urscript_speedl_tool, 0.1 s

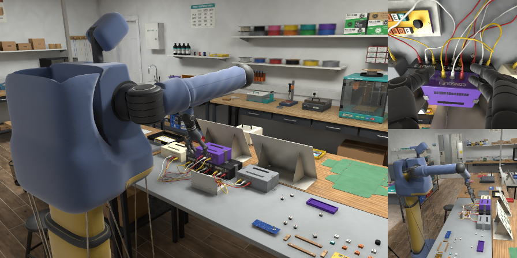R 21 721 1811, 24 94 23, -74 3 67, 80, tips 0 -52 177, 15 50 178, -15 51 178. Base. Camera 890, 0 30 95, 100 1 0

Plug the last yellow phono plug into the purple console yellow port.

speedl(in_tool([-0.010, 0.001, 0.024, 0.08, 0.00, -0.04]), a=5)
rq_move(122)
set_thumb([0.000, 0.000, 0.000])
set_index([0.000, 0.000, 0.000])
set_middle([0.000, 0.000, 0.000])
set_base([0.000, 0.000, 0.00])
